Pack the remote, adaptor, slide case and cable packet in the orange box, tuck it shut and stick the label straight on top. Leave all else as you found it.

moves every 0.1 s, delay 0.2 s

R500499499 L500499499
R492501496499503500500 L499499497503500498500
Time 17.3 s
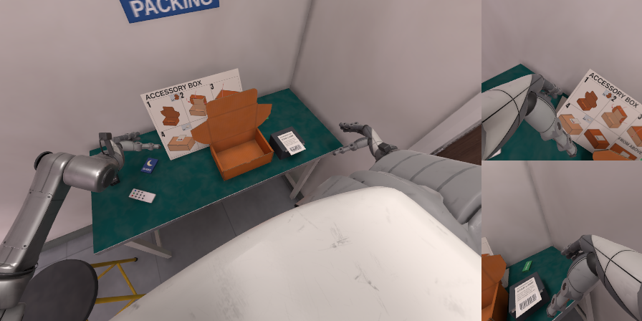C557 R594640365434563541542486589104t509490633i525612635m507613635r489613631e606619234 L418630354555551566583475450104t509510633i525388635m507387635r489387631e382616228 E467557

R479505491497507500500 L498498493507499496500
R463510486497511501500e450526487 L496498488512498492500
R451514483498513501500e442523482 L494498484517497487500
R443510483501510501500e447515480 L493499482520497481500
R438501485505504500500e460506480 L493500481522497475500
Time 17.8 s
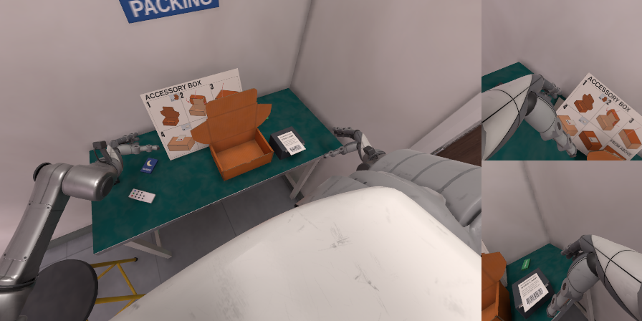C557 R584643361438564546552490585104t509490633i525612635m507613635r489613631e594626230 L417629351558539572582475448104t509510633i525388635m506387635r489387631e383619222 E467557

R437492487508497499500e478498481 L493501481521497471500e519516466
R437486487511493498500e492493484 L494501482518497469500
R438488485512489495500e505491487 L494501484516497467500
R437495483513484491500e514490491 L494502485514498465500
R437501481513480488500e515492496 L495503485512498465500
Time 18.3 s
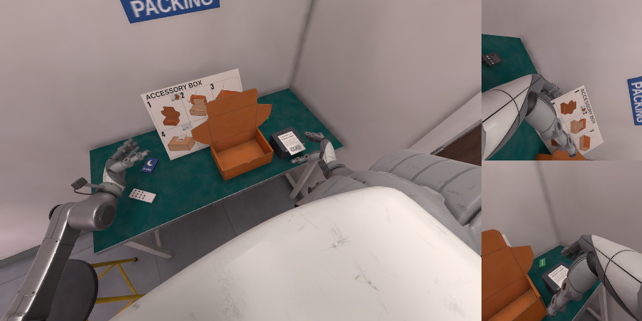C557 R553641355441560554553478582104t509490633i525612635m507613635r489613631e576629221 L414627344559486579569458441104t509510633i525388635m506387635r489387631e391627205 E467557

R438504479514478486500e513495500 L496502486510499465500
R439505477515477484500 L498502488509500465500
R439507476516476483500 L499501489509500465500
R440508474516475481500 L500502489508500465500
R442509473517475480500 L501502489507500465500
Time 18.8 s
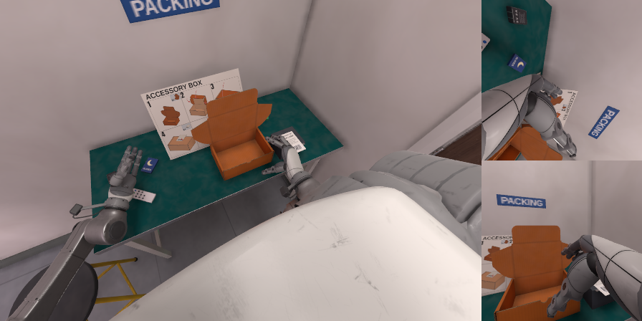C557 R521641344439563549515449585104t509490633i525612635m506613635r489613631e579626218 L411626337533441573536436432104t509510633i525388635m506387635r489387631e386623202 E467557

R448509473516478480500 L501500490507501465500
R456509476514481482500 L501500491507501465500
R468507481511486485500 L501500491507501465500e518512495
R479506486508490489500 L501500491507501465500e521514493
R489503491504493494500 L501498490507501466500
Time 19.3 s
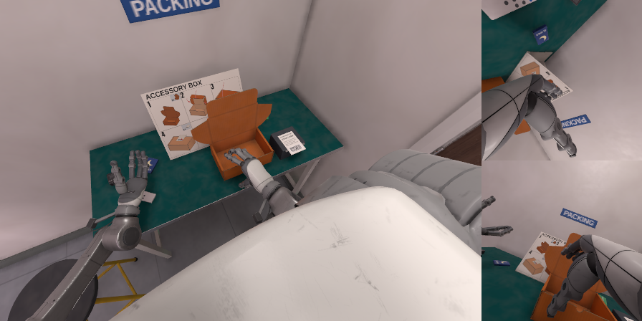C557 R494645332445570546466431564104t509490633i525612635m506613635r489613631e584629225 L409626331490424565494436424104t509510633i525388635m506387635r489387631e390626202 E467557

R496502496 L501498491507501465500
L501498492507501465500
R501500500500500500500 L501498492507501465500
L500497491507501466500
L499497491507501466500
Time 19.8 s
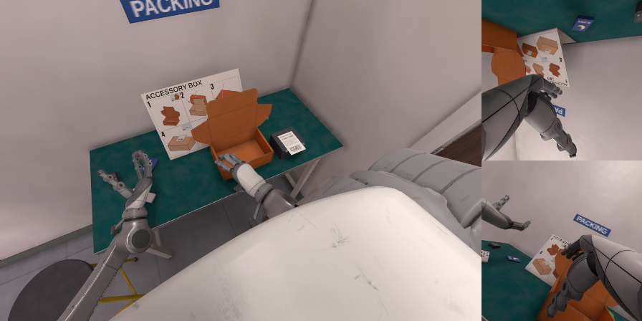C557 R489647329447572545456431558104t509490633i525612635m506613635r489613631e586630230 L407627326442441556456465417104t509510633i525388635m506387635r489387631e400633197 E467557

L499497492507501465500
L499497492508502465500
L499496492508502465500
L498496492508501466500
L498496491507501466500
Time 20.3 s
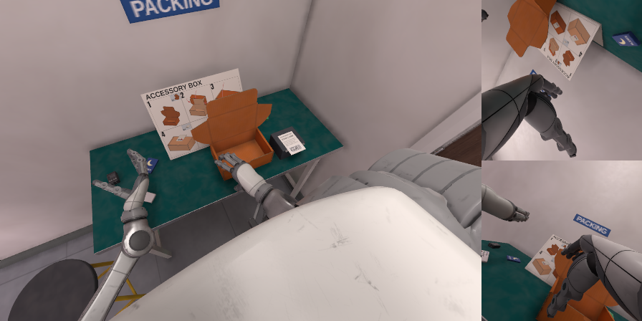C557 R489647329447572545456431558104t509490633i525612635m506613635r489613631e586630230 L405627323419475553445504417104t509510633i525388635m506387635r489387631e406635194 E467557

L497497491507501466500
L497496491508501466500
L496496492508500466500
L495497492508500465500
L495498491508500465500e511502491
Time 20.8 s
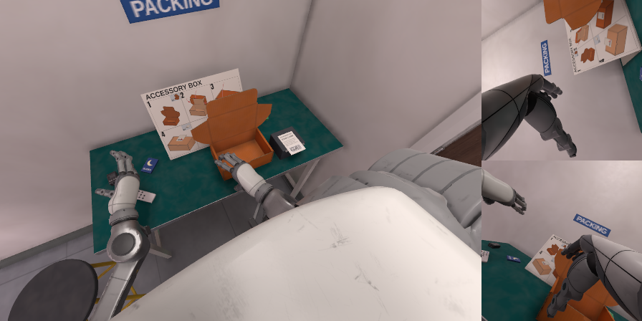C557 R489647329447572545456431558104t509490633i525612635m506613635r489613631e586630230 L402628319420524554462549422104t509510633i525388635m506387635r489387631e416639188 E467557

L495498491507501466500
L494498491507500466500
L493498491507500466500
L493499491507500466500
L494499492506500468500e498498492
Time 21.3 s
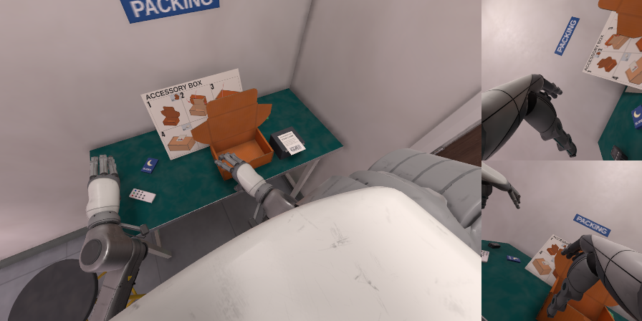C557 R489647329447572545456431558104t509490633i525612635m506613635r489613631e586630230 L400629315447560561500571430104t509510633i525388635m506387635r489387631e420639183 E467557

L494500493505499472500e497497493
L496500495504499479500e497498494
L497500496503500485500e499498495
L499499497502500492500e500500497
hold
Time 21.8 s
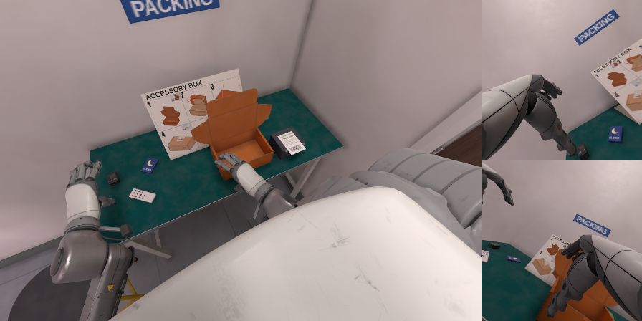C557 R489647329447572545456431558104t509490633i525612635m506613635r489613631e586630230 L399630312478571566533570436104t509510633i525388635m506387635r489387631e419638180 E467557

hold
L501500500500500500500
hold
L500499499
hold
hold
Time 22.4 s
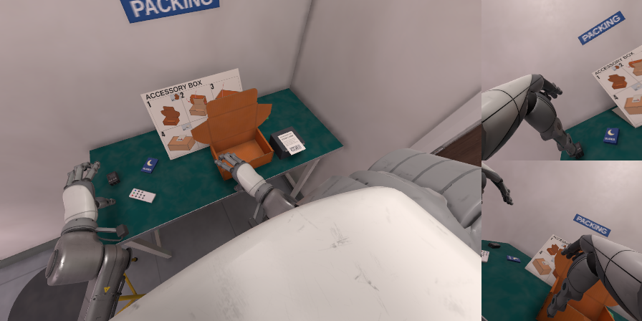C557 R489647329447572545456431558104t509490633i525612635m506613635r489613631e586630230 L399629312480572567535569437104t509510633i525388635m506387635r489387631e419638179 E467557

R501499499
hold
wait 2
B499495494
B495483480
B490467463
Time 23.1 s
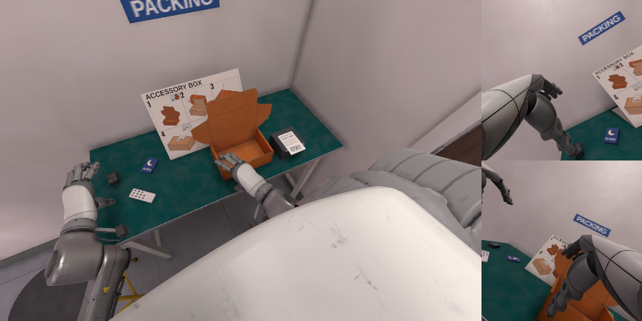C557 R489647329447572546456431558104t509490633i525612635m506613635r489613631e587630230 L399629312480571567535569437104t509510633i525388635m506387635r489387631e420638180 E467557

B487455449
B485450443
B485452445
B488462457
B494477474
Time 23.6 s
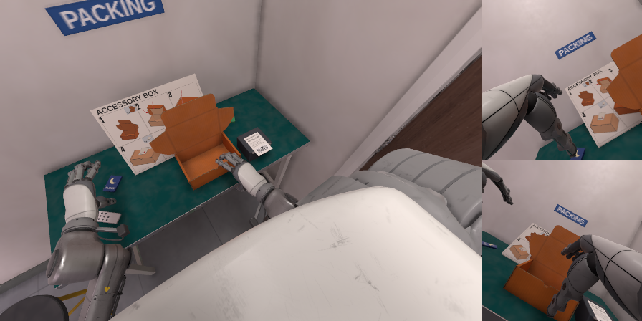C557 R489647329447572545456431558104t509490633i525612635m506613635r489613631e583629230 L399629312480572567535569437104t509510633i525388635m506387635r489387631e417638176 E467557

hold
hold
hold
hold
R505500501
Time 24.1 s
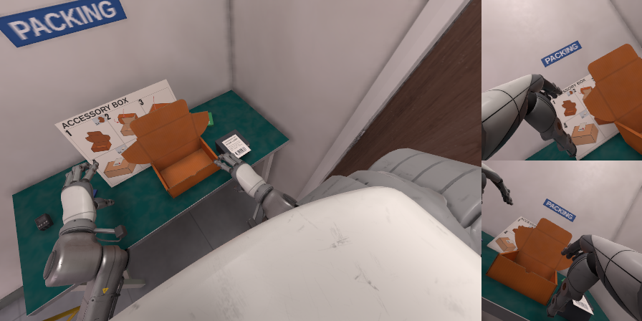C557 R489647329447572545456431558104t509490633i525612635m506613635r489613631e587630230 L398630311480572567535569437104t509510633i525388635m506387635r489387631e420638179 E467557

hold
hold
hold
hold
R501504499e500505500 L501504499e500505500
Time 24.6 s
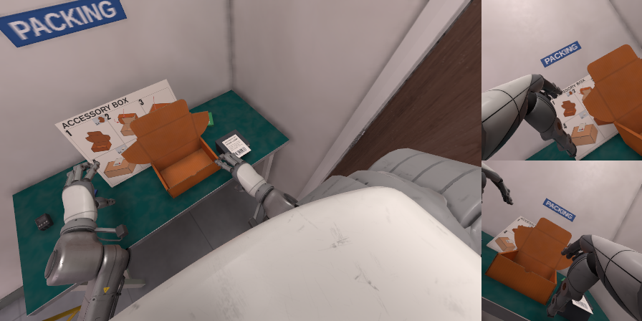C557 R489647329447572545456431558104t509490633i525612635m506613635r489613631e586630230 L398629312480572567535569437104t509510633i525388635m506387635r489387631e419638179 E467557

R501512500e500512500 L501511500e500512500
R501520500e499519499 L501520500e501519500
R500525500e497522498 L501525500e504522499
R501526499e498522498 L501525499e504523499
R501523499e500522499 L501522499e502522500
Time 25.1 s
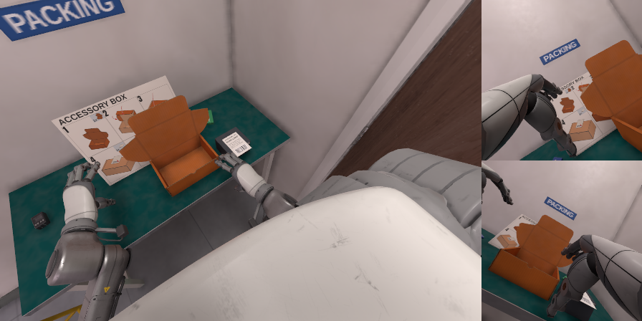C557 R489648329447572545456431558104t509490633i525612635m506613635r489613631e586630229 L399631312480572567535569437104t509510633i525388635m506387635r489387631e420638179 E467557

R501521499e500522500 L501521499e500522500
R501521500e500522501 L501521500e500522500
R500519500e501522501 L500520500e498521500
R500514500e504521504 L500513500e494519501
L501505499
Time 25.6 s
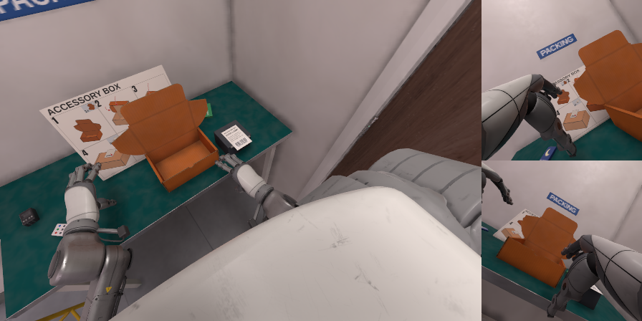C557 R489648329447572545456431558104t509490633i525612635m506613635r489613631e585629229 L399631312480571567535569437104t509510633i525388635m506387635r489387631e420637179 E467557

R501500499 L501500499
hold
hold
hold
E504499
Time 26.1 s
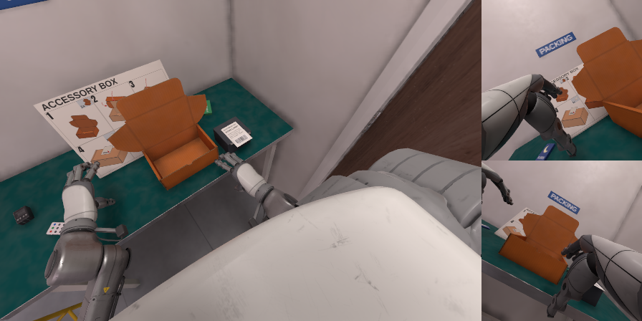C557 R489647329447572545456431558104t509490633i525612635m506613635r489613631e586630230 L398629312480571567535569437104t509510633i525388635m506387635r489387631e419638179 E467557

E524494
E555487
E586479
E602476
E596477
E570483
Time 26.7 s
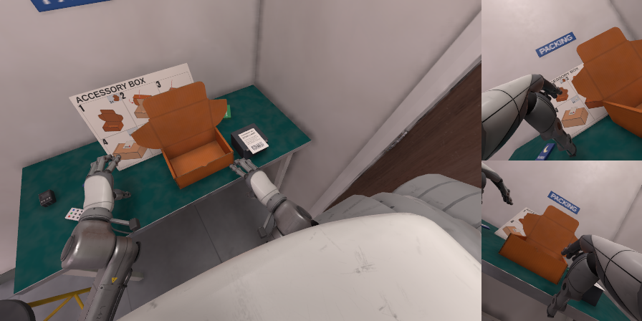C554 R511648328459572556470431566104t509490633i525612635m506613635r489613631e584631210 L419630332495572570520569431104t509510633i525388635m506387635r489387631e409639198 E480554

hold
hold
hold
hold
hold
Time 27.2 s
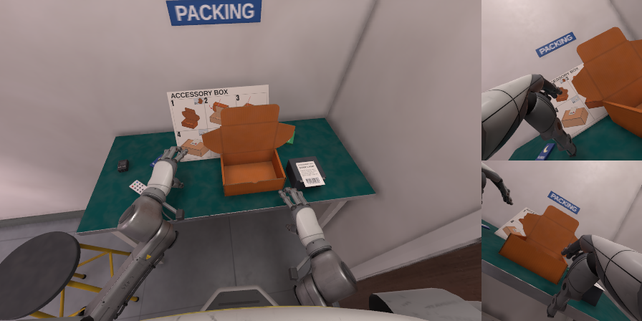C550 R538649320477572566490431572104t509490633i525612635m506613635r489613631e574632186 L451632350516572568499569428104t509510633i525388635m506387635r489387631e403640225 E497550

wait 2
Li499500500m500503500
Li497500500m499521497r499514501
Li494500500m499551481r499542493
Li493500500m500558455r500564464
Lm501539452r501550445
Lm501514467r502524454
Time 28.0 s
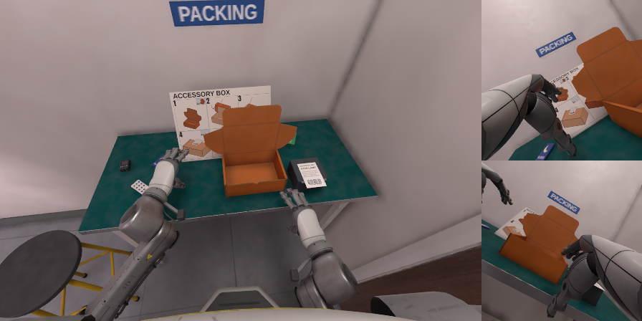C550 R539649320477572566491431572104t509490633i525612635m506613635r489613631e574632186 L452632351516572568499569428086t509510633i520388635m505427624r488418628e403640226 E497550

Lr501505479
Lm500501496r501501493
Lr500500495
Ri499500500m500497500
Ri497500500m499479497r499486501
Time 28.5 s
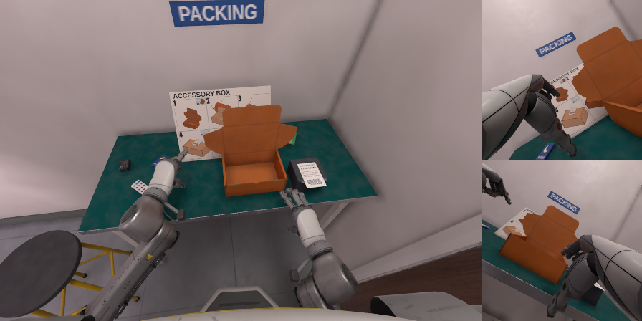C550 R539649320477572566491431572104t509490633i525612635m506613635r489613631e574632186 L452632351516572568499569428072t509510633i517389635m506453581r489457574e403640226 E497550

Ri494500500m499449481r499458493
Ri493500500m500442455r500436464
Rm501461452r501450445
Rm501486467r502476454
Rr501495479
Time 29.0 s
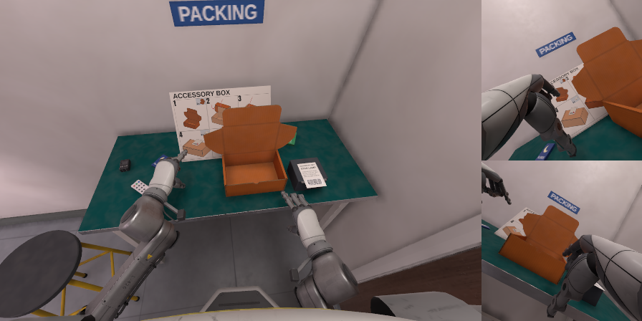C550 R539649320477572566491431572077t509490633i518612634m505553603r488554609e574632186 L452632351516572568499569428072t509510633i517389635m506453581r489457571e403640226 E497550

Rm500499496r501499493
Rt500503501i499499500r500500495 Lt500497501i499501500
R493500502499498498500t501506501i499496501 L495500499498501502500t501494501i499504501
R483501505499494494500t502509500i500493500 L488502500496503505500t502491500i500507500
R473501509498490490500t502510500i500493500 L479504501493504508500t502490500i500508500
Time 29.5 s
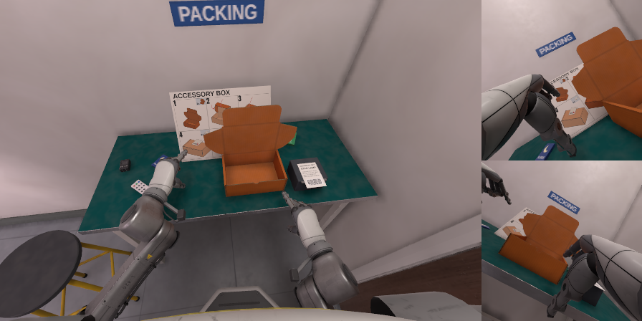C550 R539649320477572566491431572072t509490633i517610635m506547581r489543573e574632186 L452632351516572568499569428071t509510633i517390635m506453581r489457571e403640226 E497550

R465501511497488488500t501510500i500493499 L473505501491506511500t501490500i500507499
R461501512496486487500t502510500i500493499 L470506500489507513500t502490500i500507499
R460501512496485486500t502510500i500491500 L469506500488507513500t502490500i500508500
R460500512496485486500t502510500i500490500 L468506500488506513500t502490500i500510500
R460499513495486486500t501504500i500495500 L467506500489507513500t501496500i500506500
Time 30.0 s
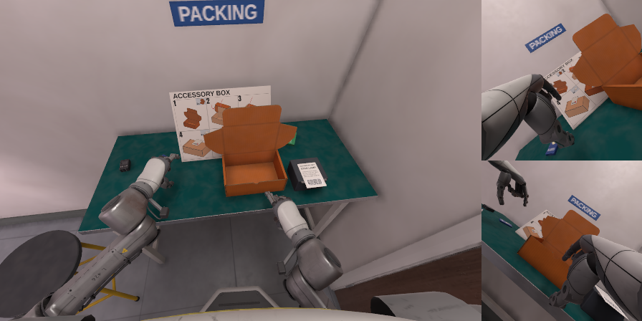C550 R523650325480579558464439571048t512507634i516596635m506547581r489543571e592639211 L439635350508583555480556420047t512493634i516404635m506453581r489457571e376623234 E497550

R459494514495486486500t501503500i500496500 L467507500489507513500t501497500i500504500
R457487516495485486500t500502500i500497500m500500499r500500499 L467507500489507513500t500498500i500503500e464446519
R458477519496485487500t500498500i500499500r500501500 L468507500488506513500i500503500e469446520
R460469522496487488500t500501500i500499500 L468506500488506513500
R464461523496489490500i500497500 L470506500489507513500i500503500m500500499r500500499
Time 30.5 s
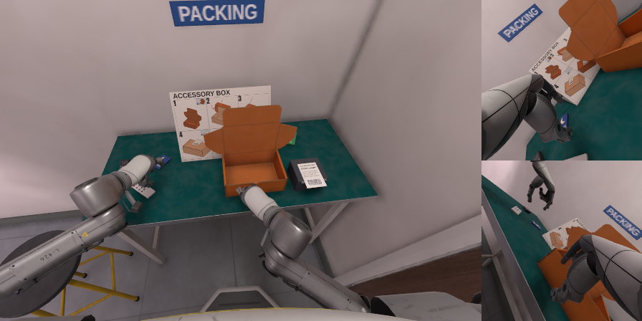C550 R501648332488587548434457562036t513515634i516587636m506547580r489543571e593641253 L422640350493592538460533414035t513485634i516414635m506453581r489457571e357597243 E497550

R468456522497490492500t500498500i500499500m500500501 L470506500489507512500t500503500i500501500r500499500
R474452521498492493500t500501500r500499500 L475504499491505510500t500499500r500499500
R478450520498494495500 L481503499493504508500t500499500i500498500r500500501
R481448520498495496500 L490502499495503505500i500499500m500500501
R482448520499496496500 Lt500499500
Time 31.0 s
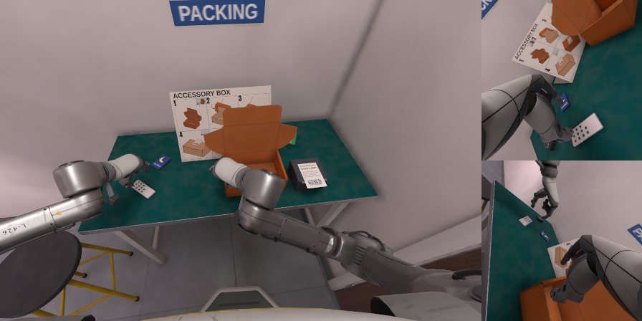C550 R486630343495590543419471551036t513514634i516585635m506547580r489544571e582634284 L407643349478595524448509415035t513486634i516416635m506453580r489456571e351580249 E497550

R482448521499496496500
R482449521499496496500
R482449520499496497500
R483449521499496497500
R484449522499496496500
